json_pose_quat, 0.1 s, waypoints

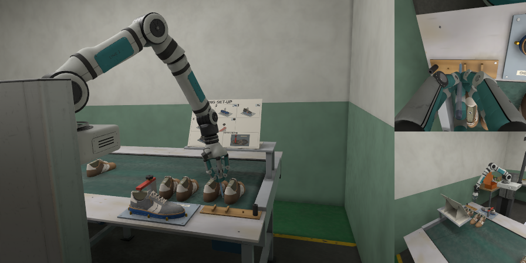R 516 -328 175, -4 -18 -98, 85 51 -13, 3, tips 0 -9 147, 9 -3 147, 5 8 148, -5 8 147, -10 -3 147. Base. Camera -626 -634 578, 93 32 -17, 32 -95 -5
{"arm": {"position": [0.516, -0.328, 0.175], "rotation": [0.027, 0.487, 0.868, -0.090], "gripper": 0.003, "thumb": [0.000, -0.009, 0.147], "index": [0.009, -0.003, 0.147], "middle": [0.005, 0.008, 0.148], "ring": [-0.005, 0.008, 0.147], "little": [-0.010, -0.003, 0.147]}, "base": [0.000, 0.000, 0.000]}

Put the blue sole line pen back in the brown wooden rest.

{"arm": {"position": [0.551, -0.432, 0.175], "rotation": [0.020, 0.493, 0.869, -0.029], "gripper": 0.000, "thumb": [0.000, 0.003, 0.140], "index": [-0.006, 0.002, 0.137], "middle": [-0.002, -0.010, 0.136], "ring": [0.003, -0.002, 0.139], "little": [0.000, 0.001, 0.141]}}
